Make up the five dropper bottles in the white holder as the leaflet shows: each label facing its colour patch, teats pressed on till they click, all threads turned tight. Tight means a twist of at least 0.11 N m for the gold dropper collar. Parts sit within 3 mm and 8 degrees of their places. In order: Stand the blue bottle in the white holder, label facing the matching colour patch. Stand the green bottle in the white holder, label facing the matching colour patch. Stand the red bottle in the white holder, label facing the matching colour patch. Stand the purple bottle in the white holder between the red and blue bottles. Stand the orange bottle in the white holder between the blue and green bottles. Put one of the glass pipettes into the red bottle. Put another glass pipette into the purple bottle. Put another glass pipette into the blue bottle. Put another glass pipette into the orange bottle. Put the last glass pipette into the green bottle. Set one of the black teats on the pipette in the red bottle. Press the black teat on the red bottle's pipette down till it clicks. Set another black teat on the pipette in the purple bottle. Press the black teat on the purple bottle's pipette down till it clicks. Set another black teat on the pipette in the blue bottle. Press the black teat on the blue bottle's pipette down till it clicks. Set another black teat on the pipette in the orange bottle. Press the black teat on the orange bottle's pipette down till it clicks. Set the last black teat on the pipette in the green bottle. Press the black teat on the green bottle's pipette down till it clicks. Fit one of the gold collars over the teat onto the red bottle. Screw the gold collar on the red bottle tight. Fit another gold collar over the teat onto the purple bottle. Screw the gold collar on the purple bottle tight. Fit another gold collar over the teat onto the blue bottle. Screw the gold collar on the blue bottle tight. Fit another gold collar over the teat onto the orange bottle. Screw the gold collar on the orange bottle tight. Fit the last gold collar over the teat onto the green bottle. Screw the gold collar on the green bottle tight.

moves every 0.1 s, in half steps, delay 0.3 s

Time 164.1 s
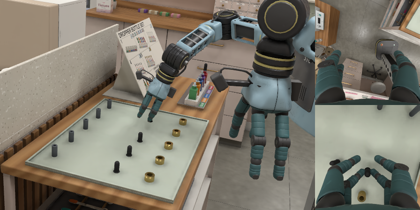C522 R506632560466594503508500600029t519478631i519523631m481513632r481487633e572562616 L550573395500600500493500600112t519566631i519434631m481434631r481566631e615552374

R561436622500514500500
R561436624502514499500
R561438624502514499500
R563444626502514499500
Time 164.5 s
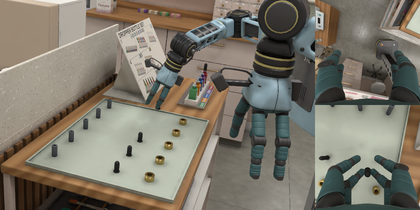C522 R514623577466594505515500599029t519478631i519523631m481513632r481487632e589561625 L550573395500600500493500600112t519566631i519434631m481434631r481566631e615552374

R567452631502516499500e624518505
R566462633502516499500e618524498
R569474636502518499500e607528489
R569486636502518499500
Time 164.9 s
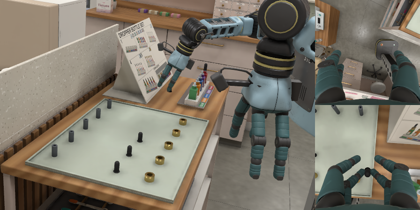C522 R523614597466594507522500597029t519478631i519523631m481513632r481487632e610562628 L550573395500600500493500600112t519566631i519434631m481434631r481566631e615552374

R569494636500518500500
R570496638500516500500
R569498639502516499500e568516478
R569496639502516499500e554516479
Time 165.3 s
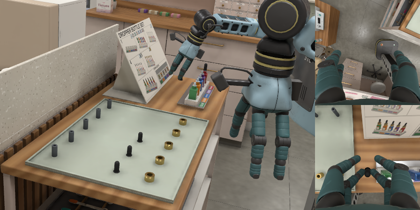C522 R533611616467594510530500595029t519478631i519523631m481513632r481487632e623565627 L550573395500600500493500600112t519566631i519434631m481434631r481566631e615551374

R570498638502518499500e542514482
R572498639502518499500e532508485
R570498638502518499500e526506488
R569500636502516499500e513502494
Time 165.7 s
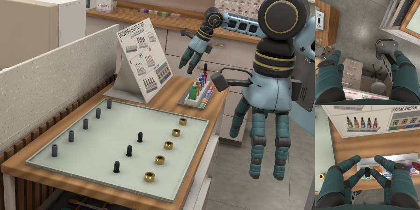C522 R545610641468594513540501592029t519478631i519523631m481513632r481487632e637569623 L550573395500600500493500600112t519566631i519434631m481434631r481566631e615552374

R561514622503514500500e507502496
R551528601503512500500e503506497
R535528565e502504499
R520518535
